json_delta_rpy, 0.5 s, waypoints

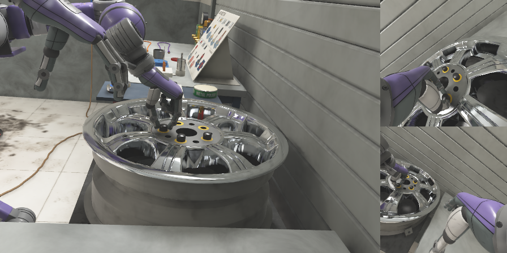R 418 -311 1043, 0 0 -100, 100 0 0, 96, tips 15 -12 123, 21 106 124, 4 106 125, -13 107 122. L 562 -56 887, 0 0 -100, -100 1 0, 7, tips 15 -31 124, 16 -62 125, 7 -44 63, -10 -43 56. Base. Camera 525 -830 1197, 12 92 -37, 99 -9 10

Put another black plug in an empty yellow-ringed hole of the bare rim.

{"left": {"position": {"x": 0.5, "y": 0.3, "z": 3.2}, "grip": 0.12, "thumb": {"thumb_x": -0.1, "thumb_y": 3.5, "thumb_z": 0.2}, "index": {"index_x": -0.1, "index_y": -3.9, "index_z": 0.3}, "middle": {"middle_x": 0.0, "middle_y": 0.5, "middle_z": 0.7}, "ring": {"ring_x": 0.0, "ring_y": 0.0, "ring_z": -0.1}}}
